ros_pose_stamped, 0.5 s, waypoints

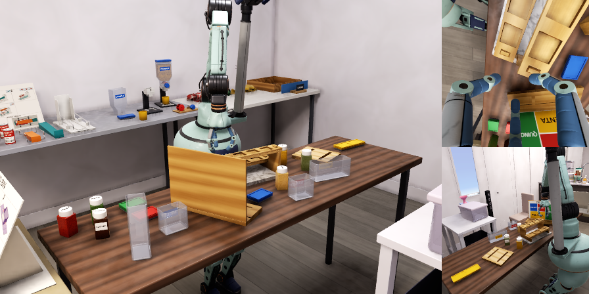R 274 -209 966, -3 1 -100, 95 -31 -3, 56, tips 0 -37 146, 30 18 147, -31 18 146. Base. Camera 1479 -1153 1470, -75 59 -31, 63 78 -2
pose: {position: {x: 0.2737, y: -0.2092, z: 0.9660}, orientation: {x: -0.808, y: -0.589, z: 0.008, w: 0.014}}
gripper: {position: 0.0557}
thumb: {thumb_x: 0.0000, thumb_y: -0.0367, thumb_z: 0.1465}
index: {index_x: 0.0305, index_y: 0.0176, index_z: 0.1467}
middle: {middle_x: -0.0310, middle_y: 0.0178, middle_z: 0.1464}
base: {forward: 0.0000, left: 0.0000, turn_left: 0.000}

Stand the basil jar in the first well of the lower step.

pose: {position: {x: 0.2740, y: -0.2101, z: 0.9657}, orientation: {x: -0.807, y: -0.591, z: 0.009, w: 0.011}}
gripper: {position: 0.0571}
thumb: {thumb_x: 0.0000, thumb_y: -0.0376, thumb_z: 0.1470}
index: {index_x: 0.0314, index_y: 0.0181, index_z: 0.1468}
middle: {middle_x: -0.0319, middle_y: 0.0182, middle_z: 0.1466}
base: {forward: -0.0180, left: -0.0760, turn_left: -0.002}
